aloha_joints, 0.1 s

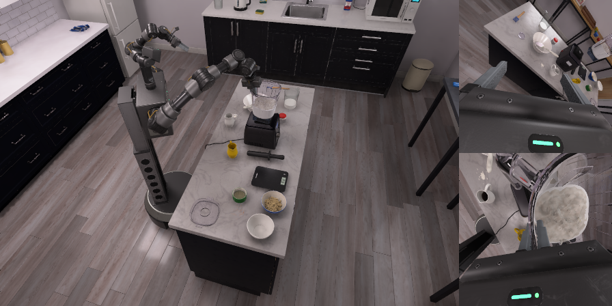R joints 133 1 -137 50 -68 56 -98, 678 -158 443, 22 9 -97, 83 -54 14, 8. L joints 81 118 -33 126 -65 34 -50, 327 514 458, 76 -30 -57, -11 -93 34, 110. Torso joints 772. Base. Camera 266 -1588 1490, 11 67 -73, 98 -20 -4
[1.411, 2.053, -0.581, 2.192, -1.132, 0.588, -0.875, 1.00, 2.322, 0.014, -2.398, 0.878, -1.181, 0.971, -1.716, 0.07, 0.772, 0.000, 0.000, 0.000]

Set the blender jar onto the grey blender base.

[1.421, 2.062, -0.585, 2.196, -1.130, 0.594, -0.876, 1.00, 2.348, 0.037, -2.354, 0.934, -1.193, 0.895, -1.698, 0.00, 0.773, 0.008, 0.000, 0.078]
